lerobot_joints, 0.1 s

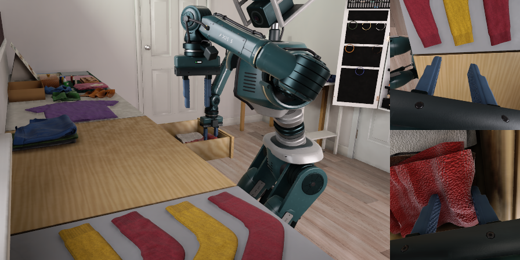R joints 40 106 -104 119 61 -29 102, 142 -484 737, 2 0 -100, -96 -27 -2, 46. L joints 116 70 -87 113 110 -113 -42, 360 327 1125, -1 2 -100, 100 0 -1, 41. Torso joints 385. Base. Camera 519 1219 1337, -16 -94 -30, -99 17 1
{"right_j1.pos": 39.9, "right_j2.pos": 106.2, "right_j3.pos": -104.2, "right_j4.pos": 118.8, "right_j5.pos": 60.9, "right_j6.pos": -28.6, "right_j7.pos": 102.2, "right_grip.pos": 42, "left_j1.pos": 116.2, "left_j2.pos": 70.0, "left_j3.pos": -86.8, "left_j4.pos": 113.2, "left_j5.pos": 110.0, "left_j6.pos": -113.0, "left_j7.pos": -42.4, "left_grip.pos": 37, "t1.pos": 385.3, "forward.pos": 0.0, "left.pos": 0.0, "turn_left.pos": 0.0}

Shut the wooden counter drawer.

{"right_j1.pos": 39.7, "right_j2.pos": 107.0, "right_j3.pos": -103.9, "right_j4.pos": 119.4, "right_j5.pos": 61.2, "right_j6.pos": -28.8, "right_j7.pos": 101.8, "right_grip.pos": 42, "left_j1.pos": 116.2, "left_j2.pos": 70.0, "left_j3.pos": -86.8, "left_j4.pos": 113.2, "left_j5.pos": 110.0, "left_j6.pos": -113.0, "left_j7.pos": -42.5, "left_grip.pos": 37, "t1.pos": 385.3, "forward.pos": 0.0, "left.pos": 0.1, "turn_left.pos": 0.0}
